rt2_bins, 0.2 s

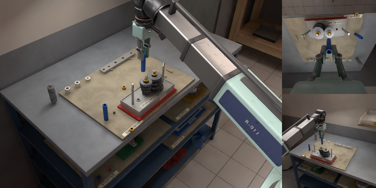R 719 -124 241, 0 1 -100, -2 100 1, 17. Base. Camera 125 540 826, 50 -55 -66, -73 -68 1

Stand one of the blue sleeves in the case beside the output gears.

0 122 92 132 128 128 128 234 128 128 128
